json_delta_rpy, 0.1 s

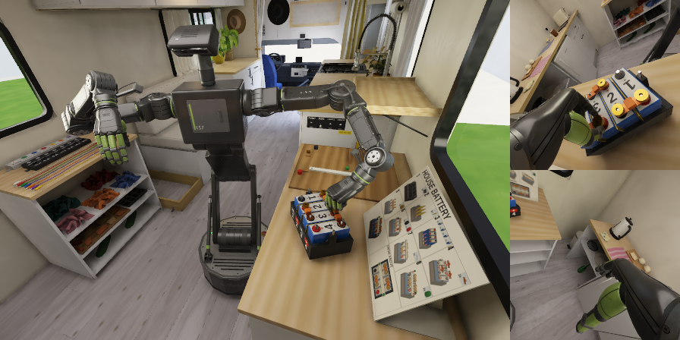R 380 -210 382, 0 -1 -100, 92 39 0, 96, tips 15 -12 123, 21 106 124, 4 106 125, -13 107 122, -28 104 102. L 388 485 138, -1 0 -100, -22 98 0, 9, tips 15 -30 124, 15 -64 125, 6 -45 62, -10 -42 56, -22 -41 51. Base. Camera 1005 282 726, -82 -10 -56, -7 100 -7

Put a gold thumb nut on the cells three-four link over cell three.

{"left": {"position": {"x": 0.0, "y": 0.1, "z": -1.3}, "grip": 0.00}}
